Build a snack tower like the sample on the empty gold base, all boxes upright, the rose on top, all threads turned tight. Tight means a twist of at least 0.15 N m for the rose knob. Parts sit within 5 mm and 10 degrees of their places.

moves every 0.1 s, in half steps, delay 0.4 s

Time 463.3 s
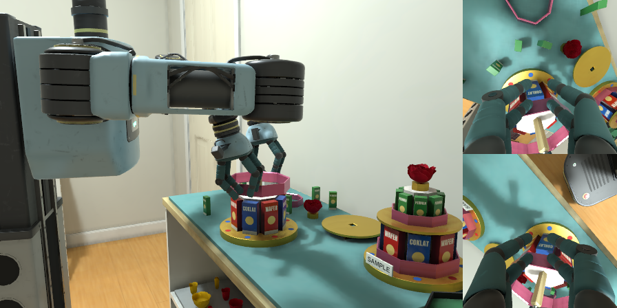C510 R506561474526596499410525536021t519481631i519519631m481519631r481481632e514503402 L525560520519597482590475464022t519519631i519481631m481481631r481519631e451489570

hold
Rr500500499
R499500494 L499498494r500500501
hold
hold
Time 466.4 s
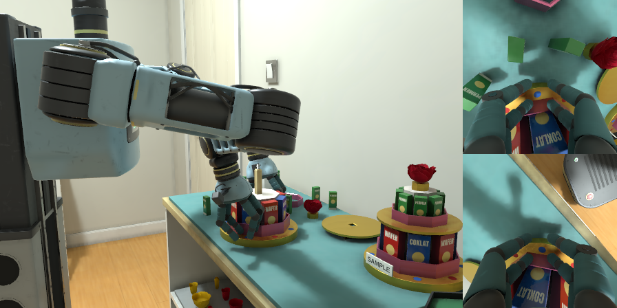C510 R506585474526596498411525537021t519481631i519519631m481519632r481481631e512514403 L525584520519597482590475463022t519519631i519481631m481481631r481519631e457497568

R492496481 L506494513
R489488475e506486481 L508488519
R488472471 L509470525
R490450467502502502500t500494500i500506500m500506500r500494501 L514452529500496502500t500506500i500495500m500495500r500506500
R502428466507514505500t500493500i500507500m500507500 L525440523501480506500t500507500i500494500m500494500r500507500
R524414467511530509500 L540436515500460514500
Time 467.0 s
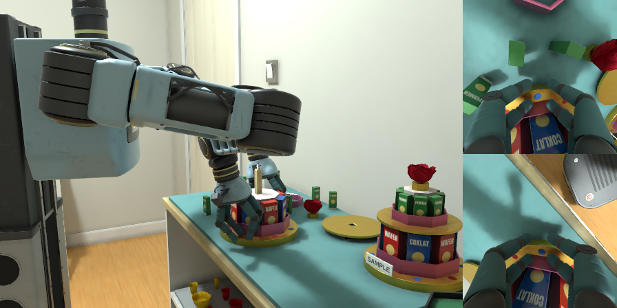C510 R505585472526596498410525537021t519481631i519519631m481519631r481481631e512514402 L525585521519597482590475463022t519519631i519481631m481480631r481519631e457497568

R566420478520548514500r500497500 L561444503496438521500
R607434489526562515500 L577456491493424525500
R637460503530570514500 L588470481489416528500
R651480512534572512500 L594480474485414526500e593494436
R655496517535572508500 L595488472483414522500e587502433
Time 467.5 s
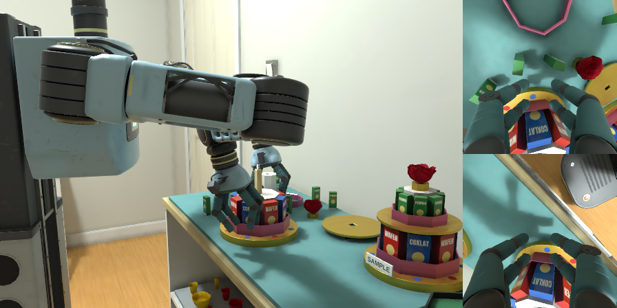C510 R506573466523597500414521546034t519475631i519525631m481525632r481476631e515508392 L530575526517597484595479475034t519525631i519475631m481475631r481525631e458494568

R656504521536574502500 L593492470480414521500e576510432
R656508521538574497500 L593496470478412517500e568520433
R656510523537574493500 L593496470476412515500
R654518523537574489500 L593500470473412509500
R650524522535574486500e494520551 L591502471470412506500
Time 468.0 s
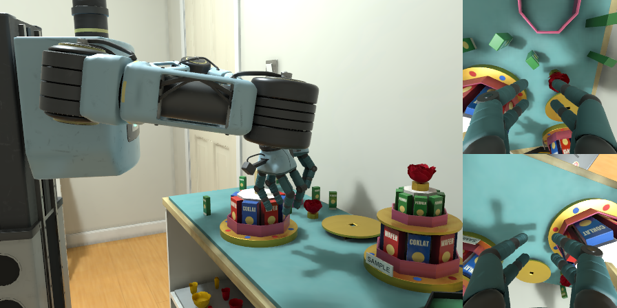C510 R533567468516598512444499583035t519474631i519526631m481526632r481475631e514510386 L548570523508598482595498532035t519526631i519475631m481474631r481526631e476493556

R629534520530566484500e493520555 L591508471470412502500
R607540517526556483500 L587514473470414500500
R572544511518540486500 L576524477473422497500
R543542507511524489500 L558532481479434494500
R519530504505512493500 L538536485485450494500
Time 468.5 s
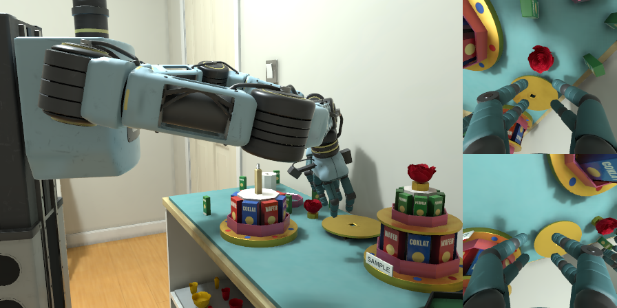C510 R562570473527594523487480597035t519474631i519526631m481526632r481475631e514514391 L565570518512595471563515576035t519526631i519475631m481474631r481526631e485497546

R506516501 L521536491491466493500
L510526497
L502516498498492496500
hold
hold
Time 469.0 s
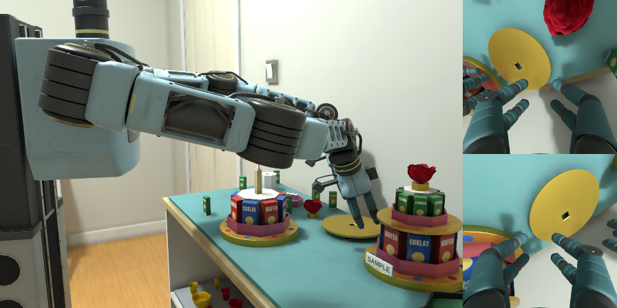C510 R578578476541588525512468594035t519474631i519526631m481526632r481475631e512518400 L581575513530589465516531594035t519526631i519475631m481474631r481526631e491505537

hold
hold
hold
hold
L496496500
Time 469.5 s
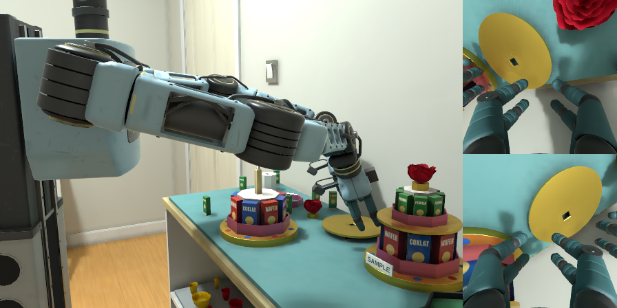C510 R578578476541588525512468594035t519474631i519526631m481526632r481475631e512518400 L583578513534588466512532594035t519526631i519475631m481474631r481526631e490507537

hold
hold
L496498499
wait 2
R496506500 L494506497
R494516501 L491514495
R492526501 L491524495
R494534501 L493532495
R496536500 L496534497
R498534500 L498532496
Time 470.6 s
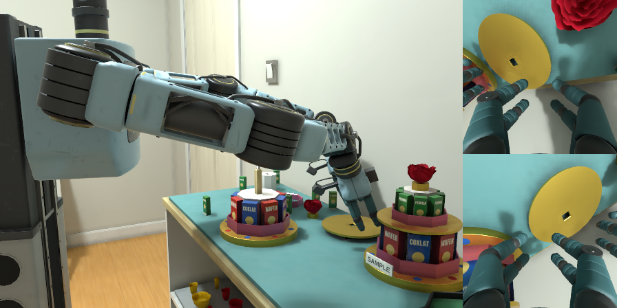C510 R578578476541588525512468594035t519474631i519526631m481526632r481475631e512518400 L582578513534588466512532594035t519526631i519475631m481474631r481526631e490507537

R498524502 L495526495
R498516502 L497516492
R497508506 L495508491
R499504508 L494502487
R499500510 L494500485
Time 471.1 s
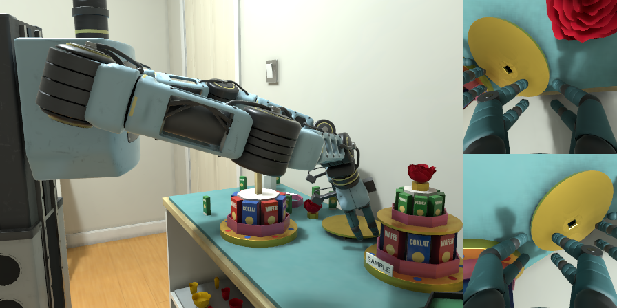C510 R577586477541588525512468594035t519474631i519526631m481526632r481475631e510522403 L582585513534588466512532594035t519526631i519475631m481474631r481526631e491511535

R499500512 L494498485
R499500510 L497498488
R499500508 L497500488t500499500
Rt500503500 L497500492
Lt500496499
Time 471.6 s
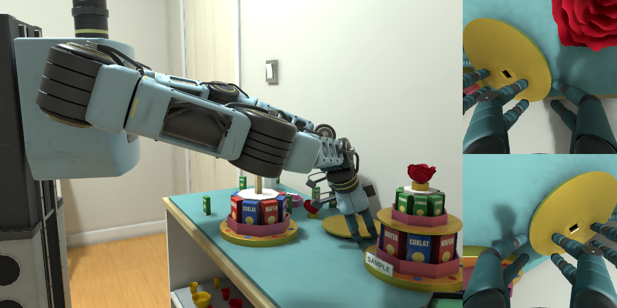C510 R577587478541588525512468594035t519474631i519526631m481526632r481475631e509522405 L582587511534588466512532594035t519526631i519475631m481474631r481526631e491511535

Rt500505499 L497500494500500500500
Rt500506499 Lt500495499
Lt500495499
Rt500507499 Lt500494499
R499500504
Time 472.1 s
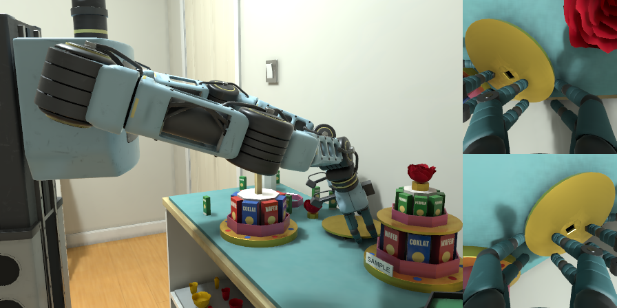C510 R578587480541588524512469594038t518471632i519526631m481526632r481475631e509522407 L581587510534588466512532594037t518528631i519475631m481474631r481526631e491511534

R499498504t501508499 L497496494t501493499
R497490504 L497488492
R497478504t501508499 L497478492t500492499
R494460503t500509499 L495460493t500495499i500504499m500505499r500496499
R492442503 L493442493t500493499i500509498m500510498r500491498
R490426501 L489426493t500493498i500510498m500510497r500491498
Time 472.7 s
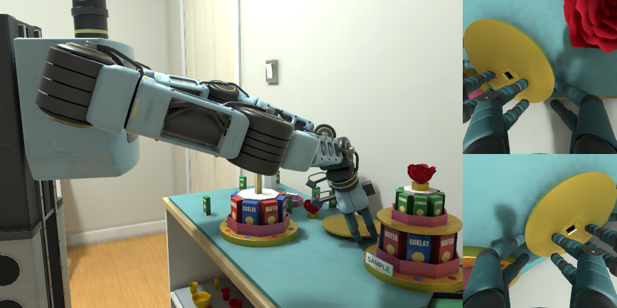C510 R578587480541588524512469594037t519472631i519526631m481526632r481475631e509522408 L581587510534588467512531594037t519528631i519475631m481474631r481526631e491511534

R486412502t500509498e515460478 L485412494i500507498
R478404503t500509498 L477404493t500493499i500502500m500501500r500499500
R470400504 L469400494t500494499i500499500m500497501r500503501
R460402505t500509498 L459404495t500495499i500498501m500495501r500504501
R450406504 L451406494i500497501r500504501e463436543
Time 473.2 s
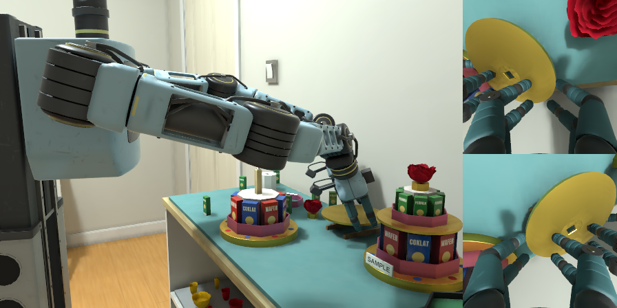C510 R577578480541588524511469594036t519473632i519526631m481526632r481475631e511519405 L581578510534588467512531594033t519530631i519481630m481483629r481518629e490506538

R440412503 L441414495498502500500e457436544
R430420505 L431422496t500491498i500502499m500503499r500497499e451444546
R420430504i500499500 L419432496t500487498i500508498m500508498r500492498
R412442505 L411440497t500486497i500510497m500510497r500490497
R406450505502502500500 L407450497
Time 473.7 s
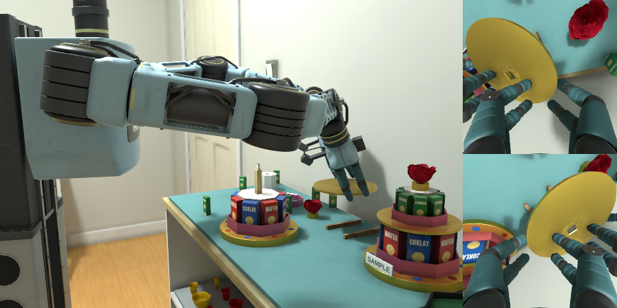C510 R569558480542588525511468594036t519474631i519526631m481526632r481475631e514510397 L573557510534588467512531594036t519532631i519480630m481480630r481521630e482490549

R404456506 L403456496t500489498i500504499m500501500r500499500
R402460506e502484498 L401460496t500491499i500499501m500496502r500504502
R400462506e502480500 L401462496t500493499i500496501m500493502r500507502
R400464506t499509498 L401464496500502502500t500494499i500495501m500493502r500507501
R400466504500502502500 L399468496i500494501m500494501r500506501
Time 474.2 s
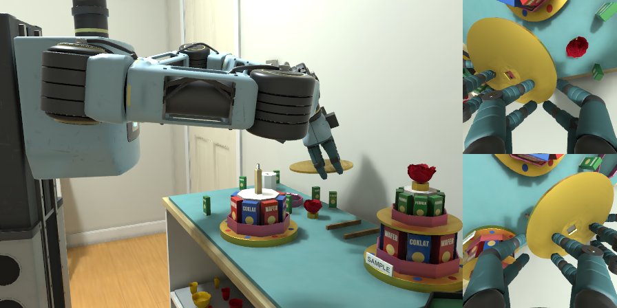C510 R555547481542587525512468594035t519474631i519526631m481526632r481475631e515506393 L559547510535588466512531594029t519530631i519485628m481489627r481512628e472483558

R398472504 L399470496m500496501
R398478504 L397476497t500490499i500501501m500502500r500498500
R404490504 L405488498t500487498i500508499m500508498r500492498
R418504502t501508498 L419504498t500485497i500510497m500510497r500490497
R440518501 L441516497i500508498m500507498r500493498
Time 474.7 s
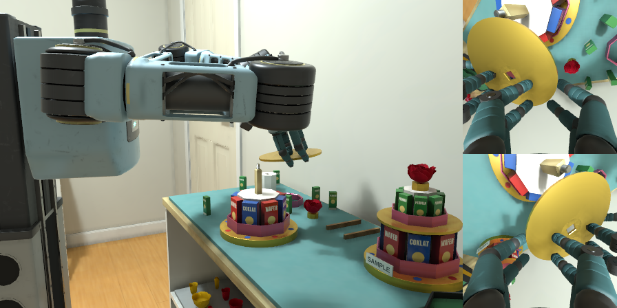C510 R535540481542587525512467594035t518475631i519526631m481526632r481475631e515503392 L539540511534588466513531594035t519532631i519481629m481481630r481520630e456481566

R464524500 L463524494t500489498i500502499m500501500r500499499
R482522500 L479522494t500492499i500497501m500495502r500503501
Lt500494499i500495501m500493502r500505501
Lt500495499i500494502m500493502r500506502
Li500494502m500494501r500506501
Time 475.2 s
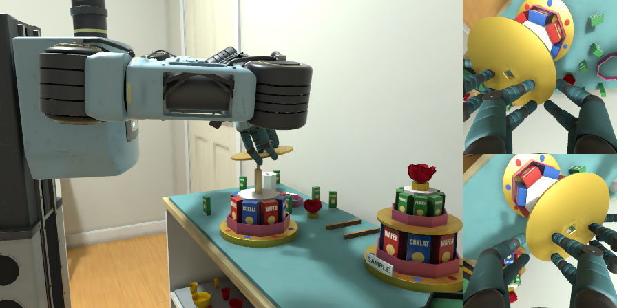C510 R519540482542587525512467594035t519474631i519525631m481526632r481475631e515503395 L523539511534588466513531594028t519530631i519485628m481489628r481514629e442487572

Ri500499501 Lr500504501
Lt500492499i500500501m500500499r500499500
R498500498500502502500 Lt500489498i500506498m500506498r500494498
R500504496501502508500t500507498 L499500492501502508500t500487497i500509497m500509497r500490497
R499506494502504516500 L501504488502502516500r500493498
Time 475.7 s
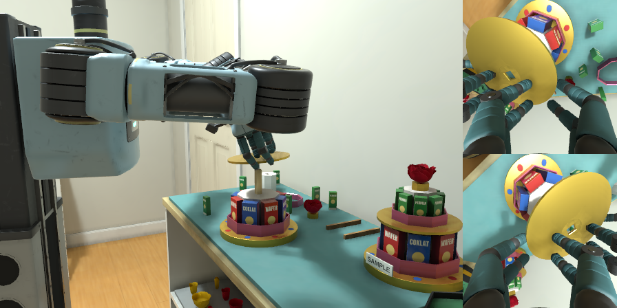C510 R517542482541588525512468594035t519475631i519526631m481526632r481475631e515504395 L522542511533588466513531594035t519531631i519480630m481480630r481521630e440489573

R499512494502504516500i500499500 L501510488502502516500t500489498i500504499m500503500r500497500
R500516496i500499500 L501514490t500492499i500498501m500497502r500503501
R498520498 L497518494t500493499i500496501m500494502r500506501
R498522500 L496520497t500494500i500494502m500493502r500507502
R498524500 L496522497t500495500i500494502r500506502
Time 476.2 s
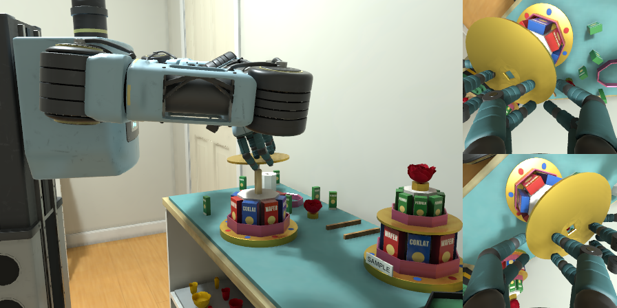C510 R517543481536590525516468593035t519474631i519525631m481526632r481475631e515506394 L522543511528590466512531594028t519530631i519486628m481488627r481513628e443487572

R498526500 L497524494i500495501m500496501
R500528498t499508498 L499526494i500498500m500498500
R500532498 L499528494t500493499i500494501m500494501r500505501e510514499
R498536500e498510498 L498532496t500492499i500495501e506520499
R498528500t500507499 L498524496t500490499
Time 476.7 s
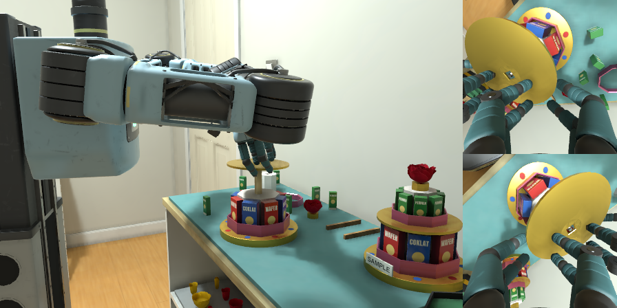C510 R517547481534590525517468593035t519475631i519526631m481526632r481475631e515508393 L522547511526591466512531594035t519531632i519481630m481481630r481520630e444487572

Ri500499500 L498514496t500489498
Ri500499500 Lt500489498
Ri500499500 Lt500488498
Lt500488498
R498498498i500499500 L498498498500500500500t499487498
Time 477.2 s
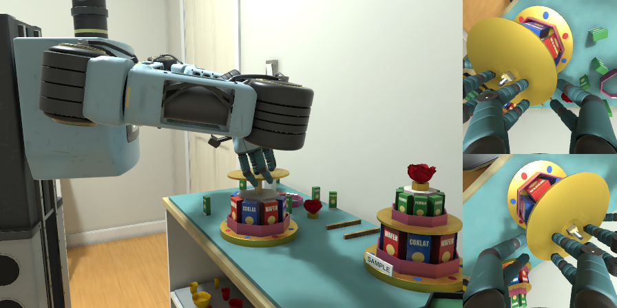C510 R517553481535590525517468593035t518475631i519526631m481526632r481475631e514510393 L522553511526591467512531594040t519531632i519475631m481475631r481525631e445490572

hold
Rt501508498 Lt500487497
Lt500488497
Lt500488497
Lt500488497
R498500498 L497498492
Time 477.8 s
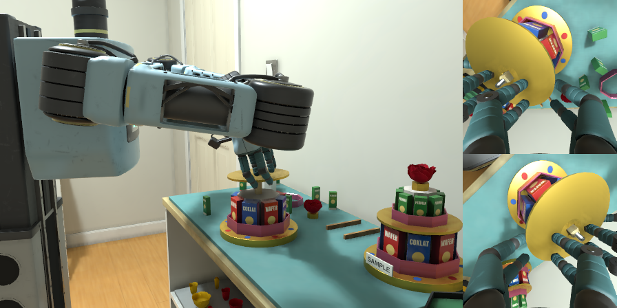C510 R517553481535590525517468593035t518474631i519525631m481526632r481475631e514510393 L522553511526591467512531594037t518528632i519475631m481475631r481525631e445491572

R498506498 L497504492
R498512498 L497510492t501488497
R498520500 L497520494
R500528500 L497528494t501487497
R498536500 L497534492
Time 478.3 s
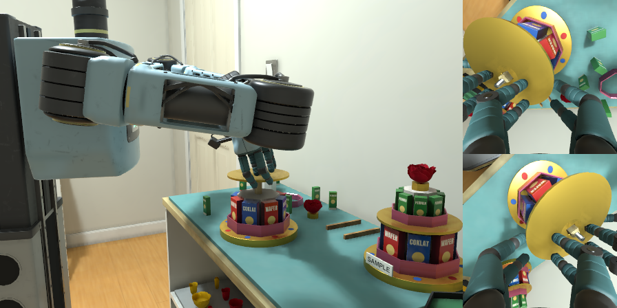C510 R517553481535590525517468593035t519474631i519526631m481526632r481475631e514510392 L522553511526591467513531594036t518526631i519474631m481475631r481525631e445491572

R498540500t499507498 L497536492i500501500
R498538500i500499500 L497536492
R498534500 L497532492
R498528498t500508498 L497526492
R498522498 L497520492t499487497e508512499
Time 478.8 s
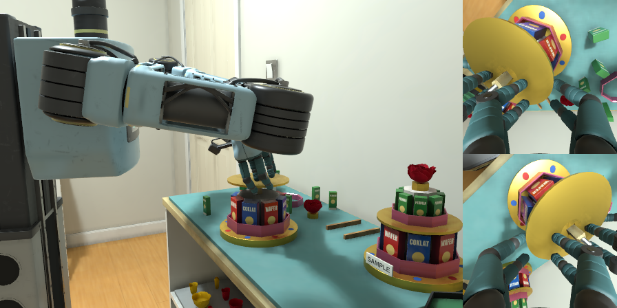C510 R517557481535590525517468593035t519474631i519526631m481526632r481475631e514512392 L522557511526591467513531594036t519526631i519474631m481475631r481525631e446492572

R498514500 L497512492i500502501
R498510500 L497508492
hold
Li500502500
hold
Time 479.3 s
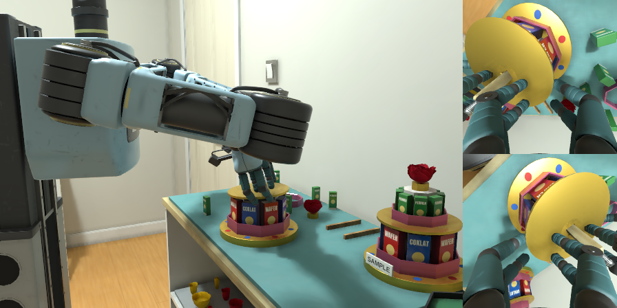C510 R517564481535590525517468593035t518474631i519525631m481526632r481475631e513515392 L522564511526591467513531594036t519526631i519474631m481475631r481525631e447494572

Rt500509498
hold
Lt500487496
R498500496i500500501 L498500496
R497500492t500506499i500502501m500502500r500497500 L498500500t501489497i500500499m500497500r500503500
R497500488t500503499i500506501m500505500r500495500 L499500504t501493498i500497500m500495500r500505500
R496500484t500504499i500503501m500502500r500498500 L501500508t500493498i500500499m500498500r500502500
R496498480t500497499i500508500m500506500r500494500 L502496514t500500499i500495500m500494500r500506500
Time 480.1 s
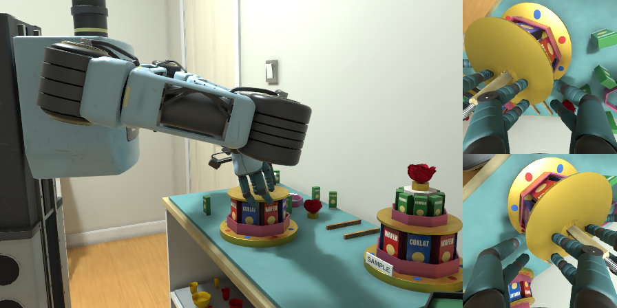C510 R517565481535590525517467593035t519474631i519525631m481526632r481475631e513515392 L522565511526591466512531594036t518526631i519474631m481475631r481525631e447494572

R495494476t500495500 L502494518t500503499i500495499
R495478472t500492501i500503500r500496500 L503478522t500507500i500496500
R494458470t500500501i500497500m500497500r500503500 L503458526t500506501i500501500m500500501r500500499
R493436461497500504500t500503501i500495500m500494500r500505500 L505442542504490501500t500515502i500492500m500491500r500509500
R491422447493500511500t500504500i500495500r500505500 L508436564507478505500
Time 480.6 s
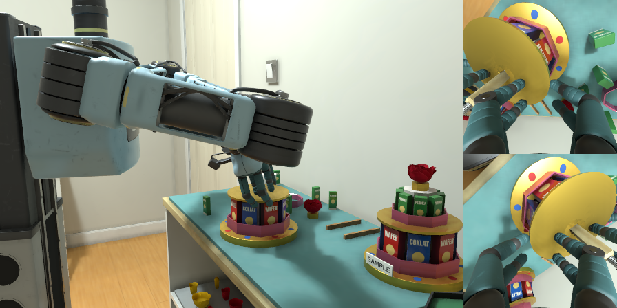C510 R517565479535590525517468593038t519476630i519530632m481529632r481471631e513515390 L522565513526591466512532594035t519521630i519470631m481471631r481529631e446494572

R491414429488500518500i500494500m500496500r500504500 L512448595511462509500
R491406412483500522500t500504499i500495499m500495499r500505499 L515468623514450514500t500504500
R490402402481500526500t500501500m500498500r500502500 L515490641514442518500
R489398395479500529500e495446440 L516506651515436520500
R489400393477500529500t500498500m500501500e490430437 L517514655515434520500e512494497
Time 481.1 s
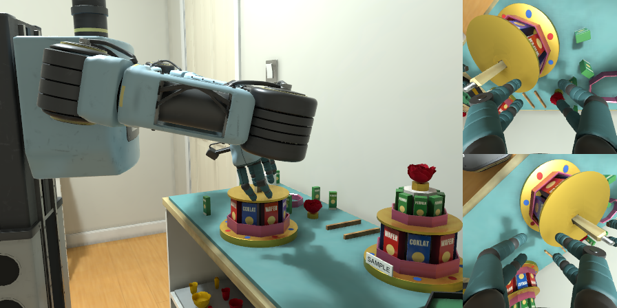C510 R515555471532592523518470594039t519474631i519530632m481528632r481472631e514510383 L523556522527592470506530595061t519539631i519461631m481461631r481539631e441494573

R488400389477500529500t500499500e482408432 L517520655515434522500
R487416395479500529500e475412430 L519522657513434523500
R488436401483500526500e470428435 L517526657509434525500
R491470423486500520500e473454447 L519530655507434523500
R493498446490500513500e482480466 L519536653505434526500
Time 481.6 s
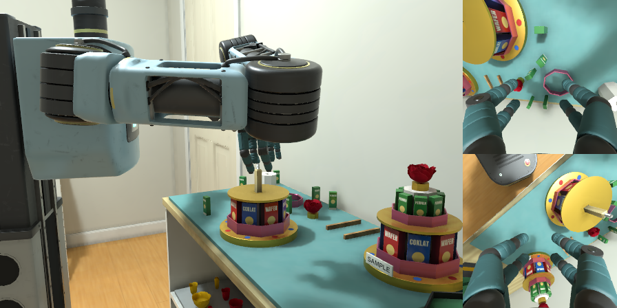C510 R514536451515598511522486597034t519475631i519525631m481525631r481474631e513499370 L527555551523597488464520591065t519541631i519459631m481459631r481541631e440494573

R496512470e492498483 L517542639505440522500
R498512486497500504500 L514548617504446520500
L510550583504460514500
L506548552503474508500
L501536526
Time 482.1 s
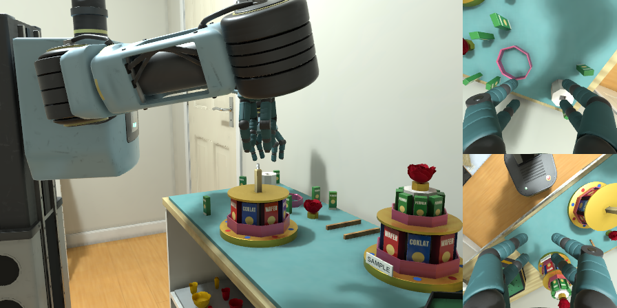C510 R512527436502600502522498597035t519474631i519525631m481526631r481474631e509489360 L530560579510599498429509570066t519541631i519459631m481459631r481541631e449492571

hold
hold
L498500500
R498500498
hold
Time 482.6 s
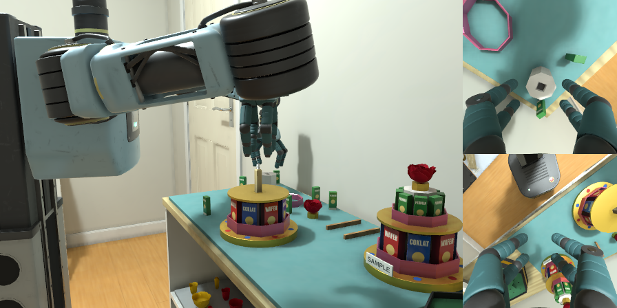C510 R512528434500600500522500597035t519474631i519525631m481526631r481474631e508490359 L531571597500600500412500548066t519541631i519459631m481459631r481541631e464497565

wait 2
L500516496
L500534496500502500500
L500548496
L498548498
L498540498
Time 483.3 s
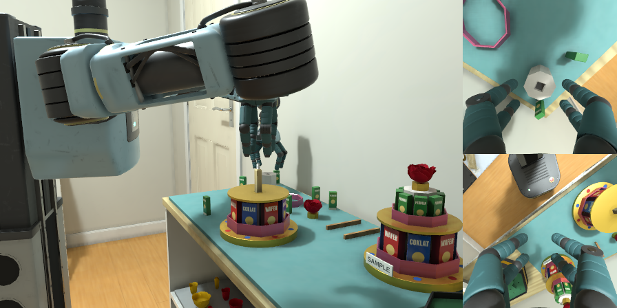C510 R512528434500600500522500597035t519474631i519525631m481526631r481474631e508490359 L531572597500600501412500548066t519541631i519459631m481459631r481541631e464497565

L498528498t500494500i500506500m500506500r500494500
L498516496t500488500i500513500m500512500r500488500
Lt500488500m500512500
L498494496t500497500i500505500m500505500r500495500
L497480492500502500500t500494498i500510498m500510498r500490498
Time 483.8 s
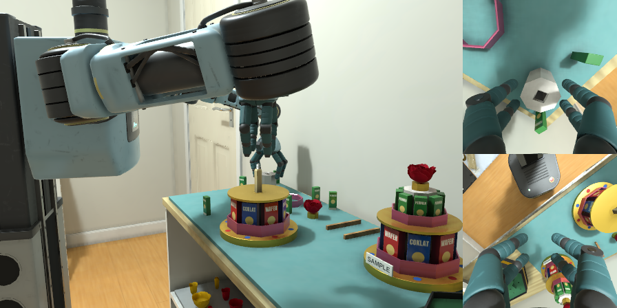C510 R512528434500600500522500597035t519474631i519525631m481526631r481474631e508490360 L532580597500600500413500549065t519541631i519459631m481459631r481541631e466501564

L492460469500514500500t500491498i500514497m500514497r500486497
L486442437500530500500
L480428402500550500500
L475420378500564500500
L475418362498574500500
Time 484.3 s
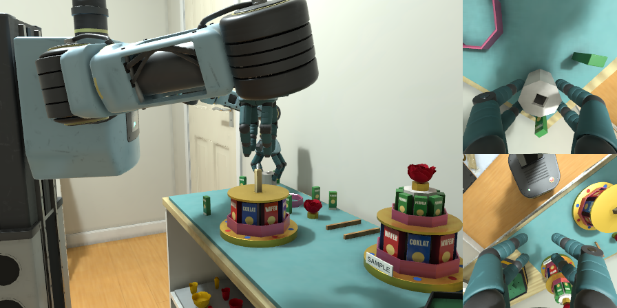C510 R512528434500600500522500597035t519474631i519525631m481526631r481474631e508490359 L532580597500600500413500549044t519530631i519470631m481470631r481531631e466502564

L472420356498578500500
L474422354498580502500e471474508
L472422354498580502500e484472502
L472422354498580502500
L472424352498580502500
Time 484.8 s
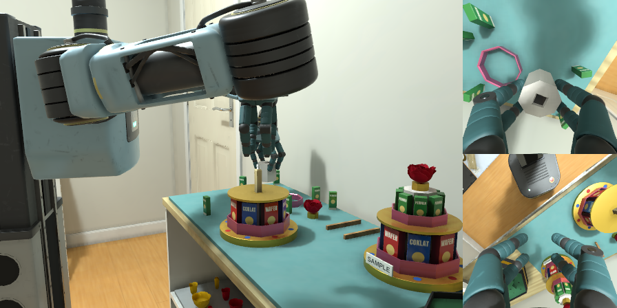C510 R512528434500600500522500597035t519474631i519525631m481526631r481474631e508490359 L528565573501600501441500581042t519529631i519471631m481470631r481530631e453493570

L472424352498582502500
L472426352498582502500
L472426352498582500500e536460478
L472428350498580500500
L472430350500580500500
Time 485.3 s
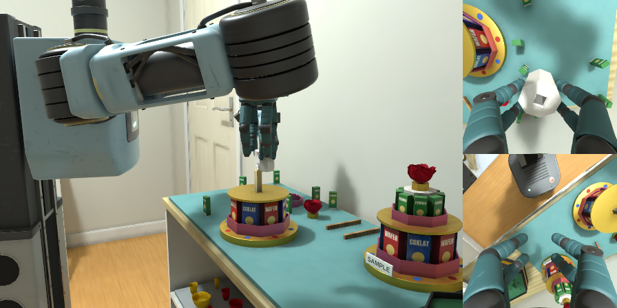C510 R512528434500600500522500597035t519474631i519525631m481526631r481474631e508490360 L524551547501600500487500599042t519529631i519471631m481470631r481530631e450488570

L472438350500578502500
L473452362498572502500
L475470378498562502500
L481492410498542500500
L486508437498526500500
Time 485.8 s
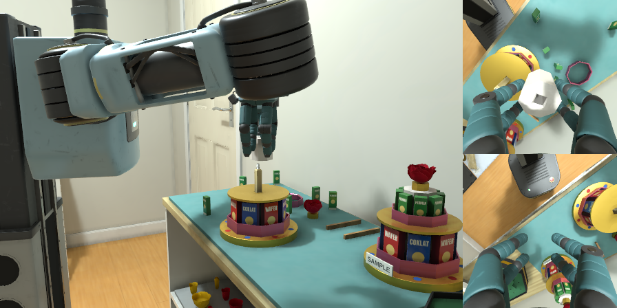C510 R512528434500600500522500597035t519474631i519525631m481526631r481474631e508490360 L519537518501600501541499591042t519529631i519471631m481470631r481530631e457481566

L492512465e518494484
hold
L497504494
hold
hold
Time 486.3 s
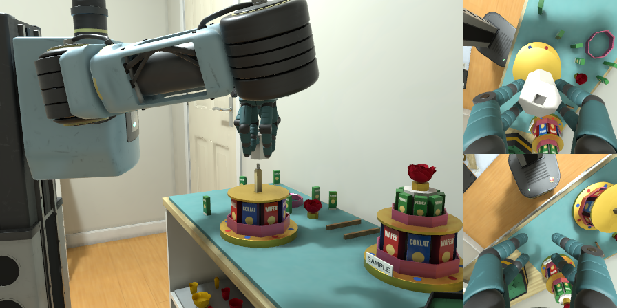C510 R512528434500600500522500597035t519474631i519525631m481526631r481474631e509490360 L516533498501600500569499572042t519529631i519471631m481470631r481530631e467476558

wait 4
L498500500
hold
hold
L500500498500502500500
L500502496500504500500
L498506496
L498514496
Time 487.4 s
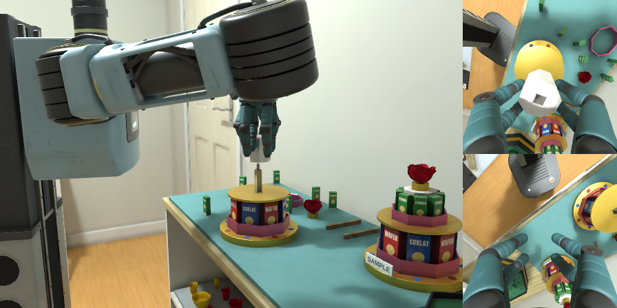C510 R512528434500600500522500597035t519474631i519525631m481526631r481474631e508490360 L516535497500600500570500571042t519529631i519471631m481470631r481530631e468475557

L498520498
L498526498
L498530500
L498534498
L498542500
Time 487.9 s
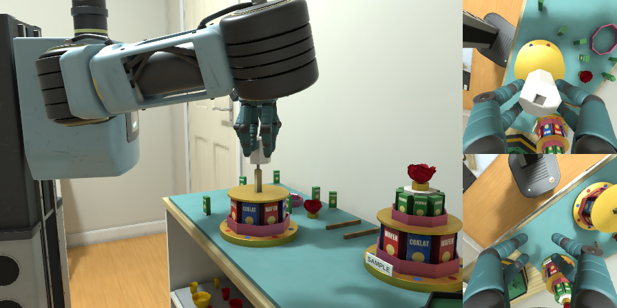C510 R512528434500600500522500597035t519474631i519525631m481526631r481474631e508490360 L516536496500600500571500570042t519529631i519471631m481470631r481530631e469476557

L498552500
L498558500
L498558498
L498550498
L498538498
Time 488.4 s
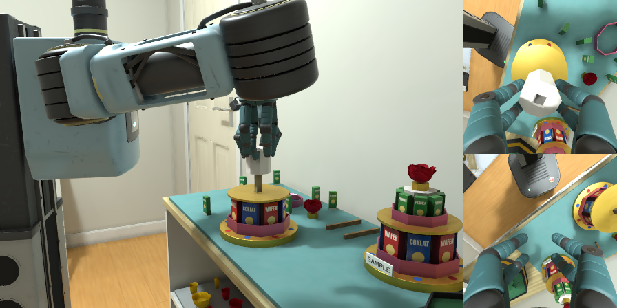C510 R512528434500600500522500597035t519474631i519525631m481526631r481474631e508490360 L516543496500600500571500570042t519529631i519471631m481470631r481530631e470478557

L498524498
L498516498t500495499i500510498m500510498r500491498
Lt500498500i500503500m500503500r500497500
L498504500t500501500i500499500m500499500r500501500
Lt500503500i500497500m500497500r500503500
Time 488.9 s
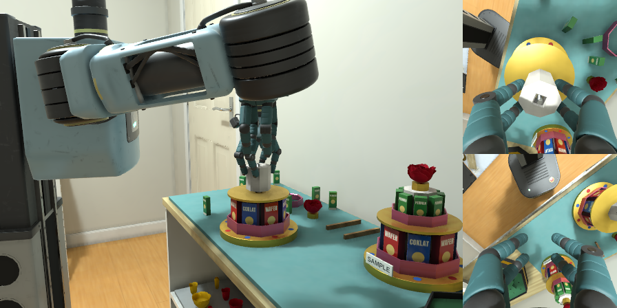C510 R512528434500600500522500597035t519474631i519525631m481526631r481474631e508490360 L516553497500600500571500570042t519529631i519471631m481470631r481530631e472482557

Lt500505500i500495500m500495500r500505500
Lt500508500i500492500m500492500r500507500
Lt500506500i500494500m500494500
Lm500497500r500503500
hold
hold
